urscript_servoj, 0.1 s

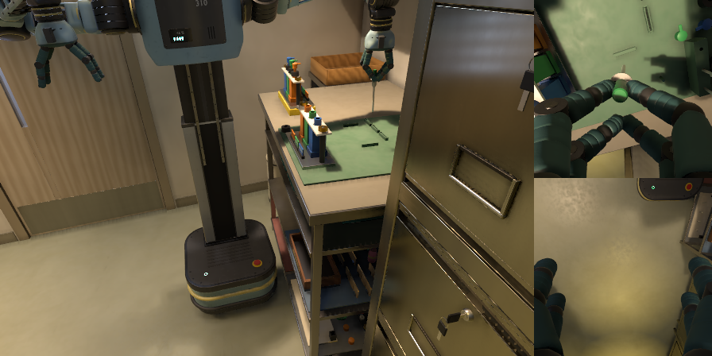R joints 101 94 -77 136 -73 107 134, 303 -329 1209, 0 0 -100, 0 100 0, 112, tips 19 -66 131, 19 66 131, -19 66 131, -19 -66 131. L joints 52 110 -58 110 -82 84 70, 319 526 1122, -4 4 -100, 39 92 2, 6, tips 18 9 130, 19 -13 131, -19 -5 130, -19 5 130. Torso joints 840. Base. Camera 1253 -18 1402, -84 16 -52, 22 97 -6
servoj([1.7564, 1.6434, -1.3479, 2.3773, -1.2769, 1.8616, 2.3466]) # right
rq_move(0) # right
set_thumb([0.019, -0.066, 0.131]) # right
set_index([0.019, 0.066, 0.131]) # right
set_middle([-0.019, 0.066, 0.131]) # right
set_ring([-0.019, -0.066, 0.131]) # right
servoj([0.9014, 1.9142, -1.0166, 1.9115, -1.4389, 1.4659, 1.2217]) # left
rq_move(242) # left
set_thumb([0.018, 0.009, 0.130]) # left
set_index([0.019, -0.013, 0.131]) # left
set_middle([-0.019, -0.005, 0.130]) # left
set_ring([-0.019, 0.005, 0.130]) # left
set_torso([0.840])
set_base([0.000, 0.000, 0.0000])

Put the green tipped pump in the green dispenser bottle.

servoj([1.7561, 1.6453, -1.3483, 2.3780, -1.2774, 1.8597, 2.3452]) # right
servoj([0.9208, 1.9795, -0.9668, 2.1739, -1.3358, 1.4902, 1.9465]) # left
rq_move(255) # left
set_thumb([0.018, -0.004, 0.124]) # left
set_index([0.019, 0.010, 0.120]) # left
set_middle([-0.019, 0.014, 0.119]) # left
set_ring([-0.019, -0.013, 0.119]) # left
set_base([0.000, 0.000, 0.0001])
